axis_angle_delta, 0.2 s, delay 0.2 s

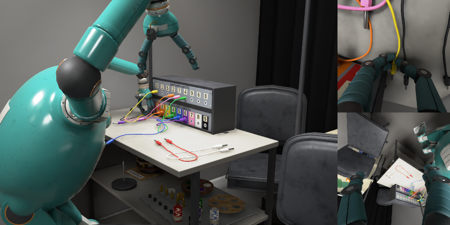R 280 -403 392, 25 25 -94, -83 55 -7, 126, tips 0 -75 146, 12 74 147, -12 74 147. L 478 614 18, 9 5 -99, -65 76 -2, 1, tips 0 11 145, 12 -4 147, -12 -11 146. Base. Camera -16 -1315 490, 30 92 -23, 95 -31 0

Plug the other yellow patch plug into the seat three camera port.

right position: 0.0 0.0 0.0
left position: -1.9 1.5 -0.1; rotation: 0.03 0.07 1.00 9.4; gripper: 0.0; thumb: 0.0 -1.3 -0.6; index: 0.0 1.0 -0.5; middle: 0.0 1.0 -0.4
base: 0.0 0.0 0.0
